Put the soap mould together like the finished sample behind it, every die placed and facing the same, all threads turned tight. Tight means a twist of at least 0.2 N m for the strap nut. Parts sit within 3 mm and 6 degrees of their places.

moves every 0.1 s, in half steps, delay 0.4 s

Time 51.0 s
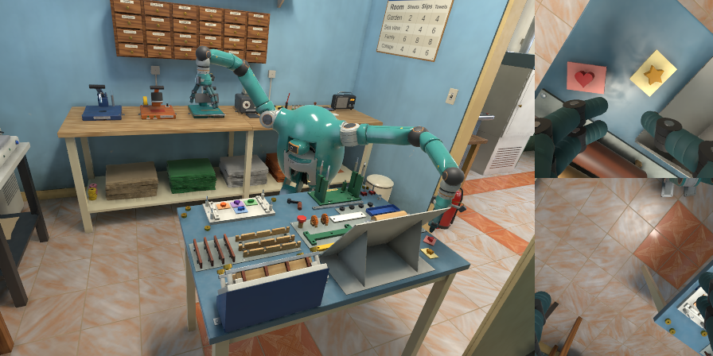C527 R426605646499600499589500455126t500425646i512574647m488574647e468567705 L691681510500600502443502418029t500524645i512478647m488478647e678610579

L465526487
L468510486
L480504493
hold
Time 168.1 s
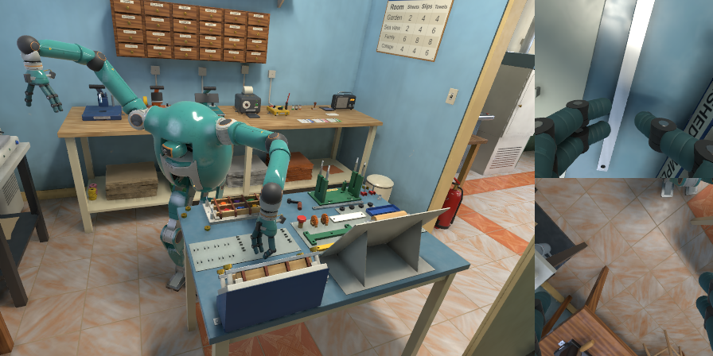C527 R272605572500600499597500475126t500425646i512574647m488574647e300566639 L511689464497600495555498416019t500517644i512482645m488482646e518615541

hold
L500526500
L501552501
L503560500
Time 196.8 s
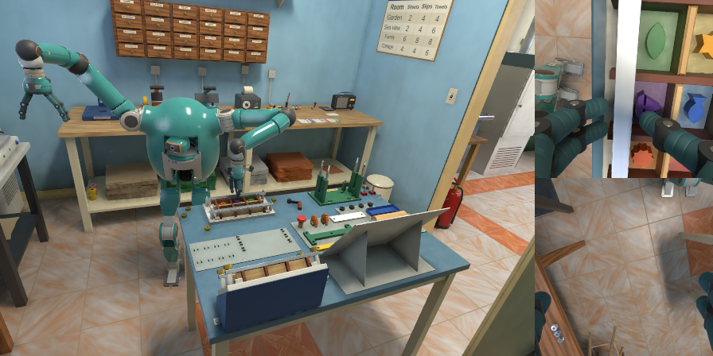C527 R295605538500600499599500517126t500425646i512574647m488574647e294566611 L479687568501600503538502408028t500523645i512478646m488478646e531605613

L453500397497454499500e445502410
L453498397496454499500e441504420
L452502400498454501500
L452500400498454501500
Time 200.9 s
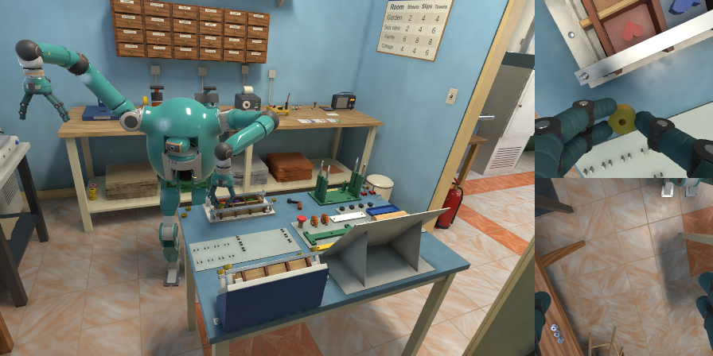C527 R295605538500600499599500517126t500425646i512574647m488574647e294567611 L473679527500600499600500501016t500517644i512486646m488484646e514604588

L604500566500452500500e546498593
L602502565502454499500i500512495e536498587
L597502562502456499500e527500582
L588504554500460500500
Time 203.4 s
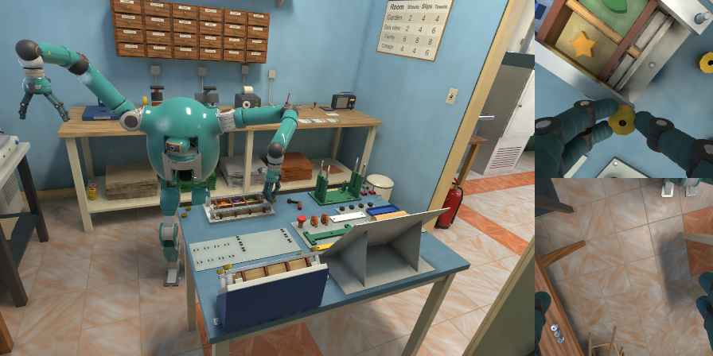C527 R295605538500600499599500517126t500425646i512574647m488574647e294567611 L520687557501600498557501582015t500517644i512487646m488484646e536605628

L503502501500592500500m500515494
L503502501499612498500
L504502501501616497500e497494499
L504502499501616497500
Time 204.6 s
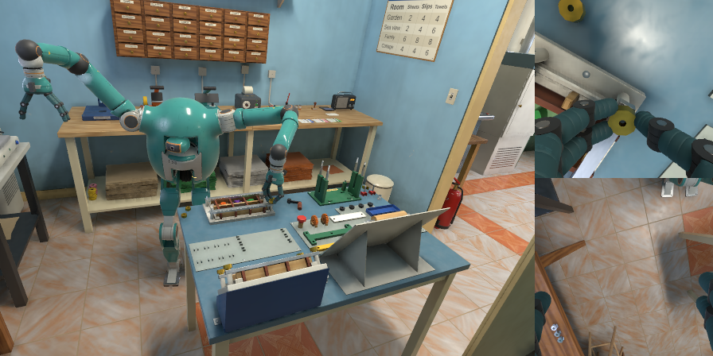C527 R295605538500600499599500517126t500425646i512574647m488574647e294567611 L521689557498600499568501427015t500517644i512487646m488484646e536606627

L499502496499616498500
L499502496499616498500i500508497
L497502497499616498500
L497502499500616500500
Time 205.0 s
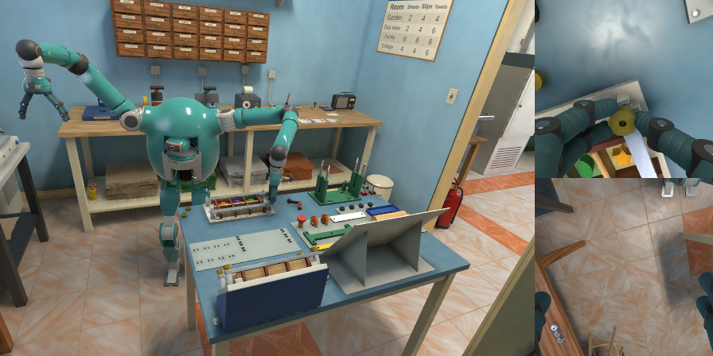C527 R295605538500600499599500517126t500425646i512574647m488574647e294567611 L521689557498600501476501403015t500517645i512487645m488484646e535606625

L496502499500616500500e499498496
L496502499499616498500
L496502501499616498500
L496502501500616500500
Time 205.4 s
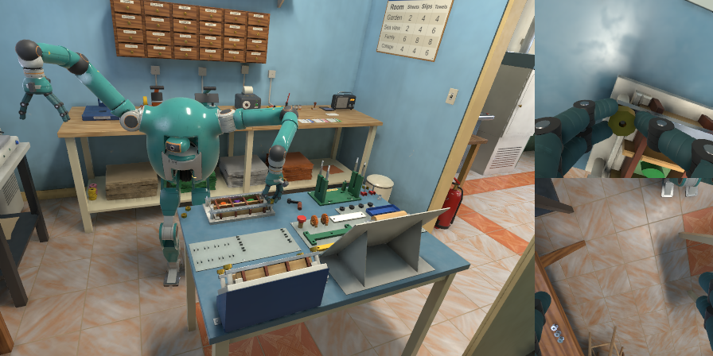C527 R295605538500600499599500517126t500425646i512574647m488574647e294567611 L521689556500600502410501456015t500517645i512487645m488484646e535608624

L499502503500616500500
L499502503500616500500e499496504
L499502503500616500500t500489496i500506498m500511496
L499502503500616500500t500496499i500502500m500504499
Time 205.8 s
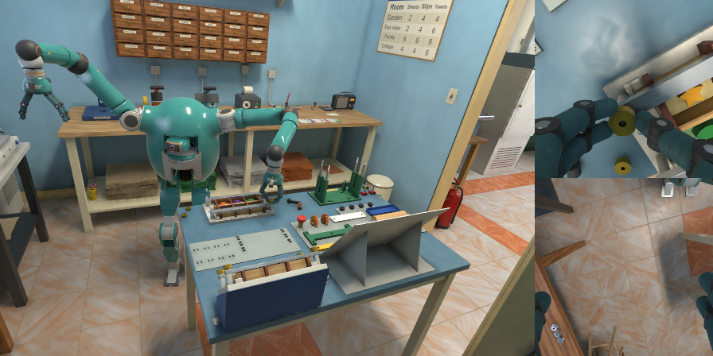C527 R295605538500600499599500517126t500425646i512574647m488574647e293566611 L520689556502600502405501531015t500517644i512487645m488484646e535607624

L501502502499608498500t500501500i500499500m500499500
L501502502499568498500t500502500i500498500m500498500
L500502500500516500500t500503500i500497500m500497500
L499498498501456502500t500504500i500496500m500496500
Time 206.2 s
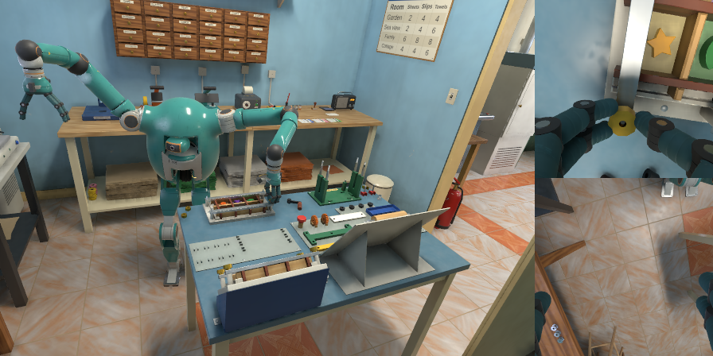C527 R295605538500600499599500517126t500425646i512574647m488574647e294567611 L520689557502600500474501596016t500518645i512486646m488483646e536607626

L499496498501408502500t500505500i500492500m500495500e496492493
L499496498501388502500
L501498496501386502500
L501500497499386503500
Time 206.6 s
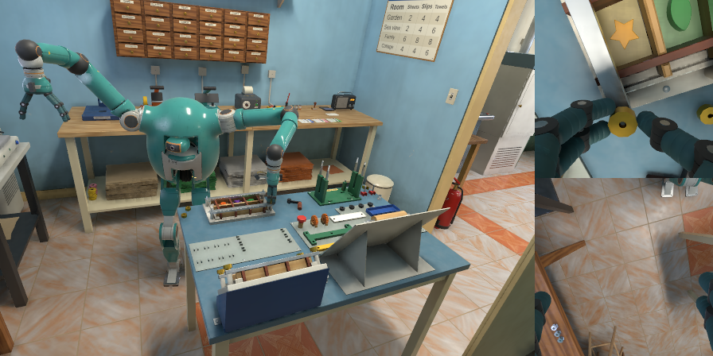C527 R295605538500600499599500517126t500425646i512574647m488574647e294567611 L520689557502600499497501600021t500520645i512484646m488481646e536608626

L501502497498384501500
L502500499500384500500
L503500497501386502500
L504500499499384503500e498492501
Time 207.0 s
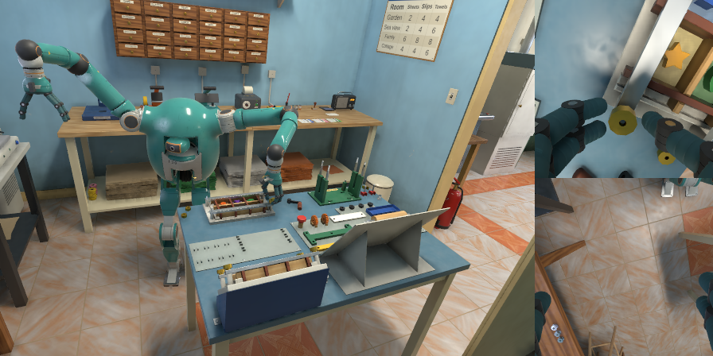C527 R295605538500600499599500517126t500425646i512574647m488574647e294567611 L520689556501600501424500565031t500525645i512477646m488477646e535607625

L503500501498384501500
L502498499498386501500
L503502501500386500500
L503500501500384500500
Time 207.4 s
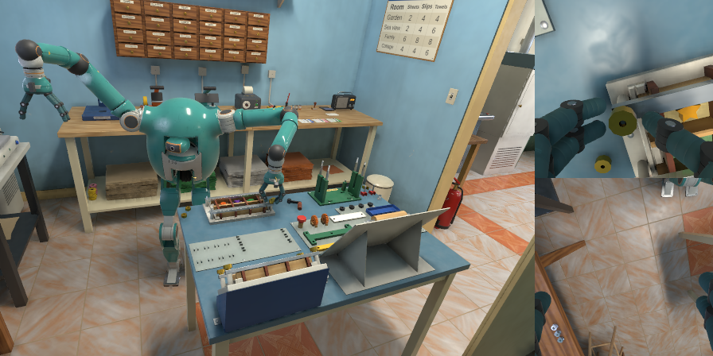C527 R295605538500600499599500517126t500425646i512574647m488574647e294567611 L521689556500600501401500483031t500525645i512477646m488476646e536608625

L503500501501384502500
L501500504501384502500e499494503
L501500504500386500500
L501500502500386500500
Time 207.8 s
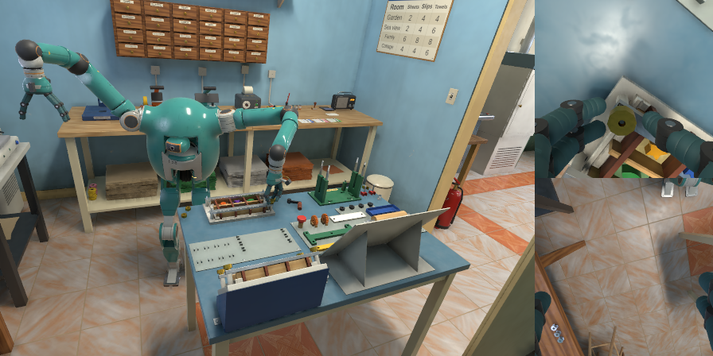C527 R295605538500600499599500517126t500425646i512574647m488574647e294567611 L521689556500600500450500414031t500525645i512477646m488476646e535607625

L501500502500384500500
L499500503500384500500
L499500503500384500500
L499500503501384502500e498492501
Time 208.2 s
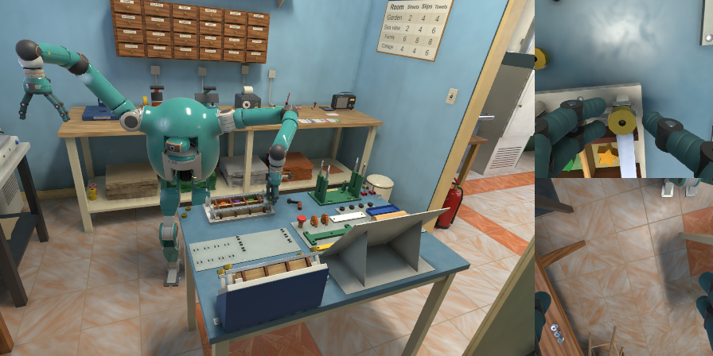C527 R295605538500600499599500517126t500425646i512574647m488574647e294567611 L521689557499600500534500406031t500525645i512477646m488476646e535606626

L498500501499386503500
L498500501498386501500
L499502503500384500500t500497500i500503500m500504500
L496500499501384502500t500496500
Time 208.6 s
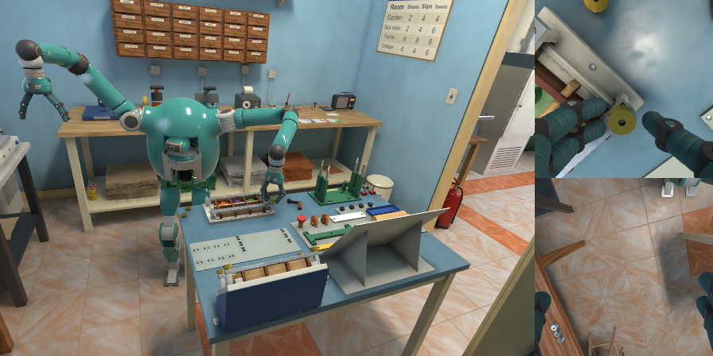C527 R295605538500600499599500517126t500425646i512574647m488574647e294567611 L521689557500600500597500477031t500525645i512477646m488476646e536606626

L496500499501392502500i500504501
L498500501500434500500t500496501i500503501m500504501
L500500500500478500500t500496500i500504500m500504500
L500500500500496500500t500496500i500505500m500505500
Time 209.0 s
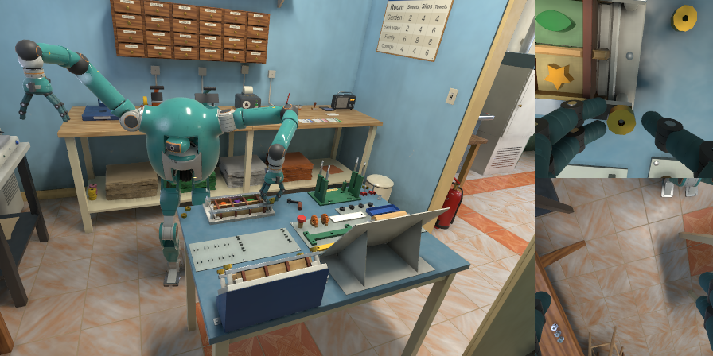C527 R295605538500600499599500517126t500425646i512574647m488574647e294567611 L521689558500600499586500551029t500524645i512478646m488478646e536606627

Lt500495500i500505500m500501500
L500500500t500501500i500505500
L500500500500508500500t500501500i500505500
L502500499500548500500i500505500e497494499
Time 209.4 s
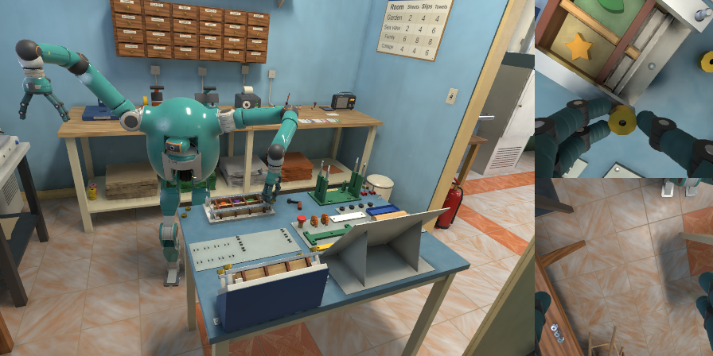C527 R295605538500600499599500517126t500425646i512574647m488574647e294567611 L520689557500600500559500581021t500519645i512481647m488481647e536606626

L503500501500592500500t500492497i500504498m500506498
L503500501500612500500t500487495i500508496m500510496
L504500499499616498500t500487496m500509497
L503500497499616498500t500487496i500507497m500510497
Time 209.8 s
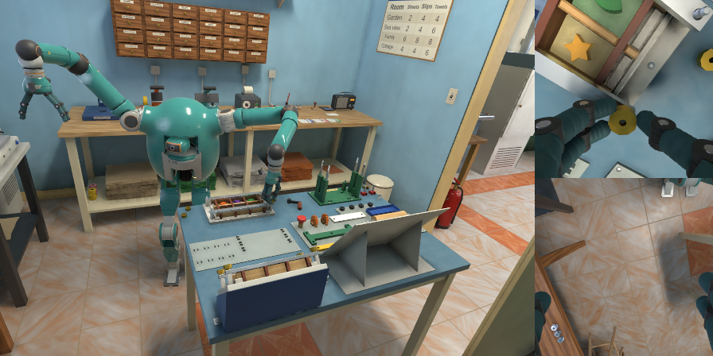C527 R295605538500600499599500517126t500425646i512574647m488574647e294567611 L520689557500600500565500576019t500520646i512486647m488481647e536606626

L501500497499616498500t500487495i500508497m500511496
L501500497500614500500t500486495i500509497e499498496
L501500497502614499500m500512496
L501500497501616497500
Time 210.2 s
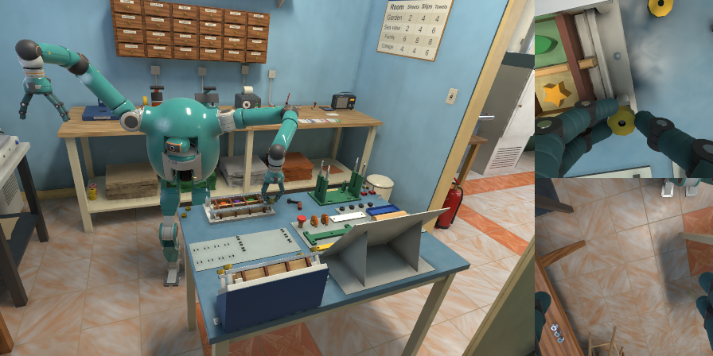C527 R295605538500600499599500517126t500425646i512574647m488574647e294567611 L521689557500600499600500492015t500517645i512487646m488483646e536606627

L499500498499616498500
L499500498500616500500
L499500498500616500500e499498496
L497500499499616498500
